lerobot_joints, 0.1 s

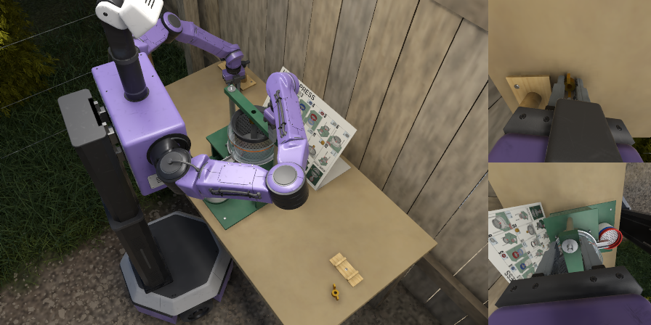R joints 108 49 81 117 -43 -108 3, 430 -147 358, 0 0 -100, -99 -15 0, 42. L joints 77 46 57 58 91 57 80, 536 429 16, 0 0 -100, -100 6 0, 22. Torso joints 770. Base. Camera -50 -888 1394, 26 54 -80, 89 -45 -1
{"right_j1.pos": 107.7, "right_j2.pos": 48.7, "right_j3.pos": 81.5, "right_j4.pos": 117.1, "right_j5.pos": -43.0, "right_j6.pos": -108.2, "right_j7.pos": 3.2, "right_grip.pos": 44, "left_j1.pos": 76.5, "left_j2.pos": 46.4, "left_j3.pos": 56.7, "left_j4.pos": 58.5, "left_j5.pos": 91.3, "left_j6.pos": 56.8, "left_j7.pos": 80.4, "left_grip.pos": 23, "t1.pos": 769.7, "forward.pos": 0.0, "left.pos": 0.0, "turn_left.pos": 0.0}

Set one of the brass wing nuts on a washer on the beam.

{"right_j1.pos": 107.8, "right_j2.pos": 48.7, "right_j3.pos": 81.5, "right_j4.pos": 117.1, "right_j5.pos": -42.8, "right_j6.pos": -108.3, "right_j7.pos": 3.3, "right_grip.pos": 44, "left_j1.pos": 76.8, "left_j2.pos": 46.6, "left_j3.pos": 56.5, "left_j4.pos": 58.9, "left_j5.pos": 91.1, "left_j6.pos": 56.8, "left_j7.pos": 80.8, "left_grip.pos": 0, "t1.pos": 769.7, "forward.pos": 0.0, "left.pos": 0.0, "turn_left.pos": 0.0}
